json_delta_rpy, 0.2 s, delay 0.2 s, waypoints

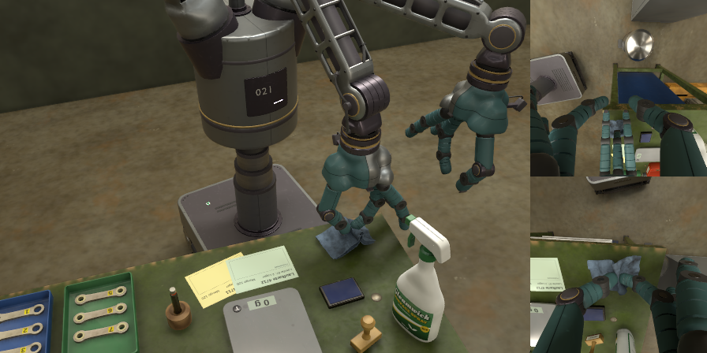R 776 -82 52, -1 -3 -100, 15 99 -3, 0, tips 0 -16 231, 37 136 228, 0 12 233, -37 125 232. L 826 173 142, 0 -14 -99, 98 -19 3, 43, tips 0 37 232, 37 -164 206, 0 -34 235, -37 -164 207. Camera 1539 -636 966, -71 31 -63, 44 89 -5

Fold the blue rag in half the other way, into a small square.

{"right": {"position": {"x": 1.5, "y": 2.7, "z": 6.6}, "rotation": {"roll": 2.4, "pitch": -0.4, "yaw": 0.0}, "thumb": {"thumb_x": 0.0, "thumb_y": 20.3, "thumb_z": -9.3}, "index": {"index_x": 0.0, "index_y": 5.5, "index_z": -3.8}, "middle": {"middle_x": 0.0, "middle_y": -30.4, "middle_z": -15.3}, "ring": {"ring_x": 0.0, "ring_y": -0.5, "ring_z": 0.2}}, "left": {"position": {"x": -0.3, "y": -0.2, "z": 0.2}, "rotation": {"roll": 0.1, "pitch": -0.2, "yaw": 0.0}, "thumb": {"thumb_x": 0.0, "thumb_y": -0.6, "thumb_z": 0.1}, "index": {"index_x": 0.0, "index_y": -0.1, "index_z": -0.1}, "middle": {"middle_x": 0.0, "middle_y": 0.4, "middle_z": -0.1}, "ring": {"ring_x": 0.0, "ring_y": -0.3, "ring_z": -0.3}}}
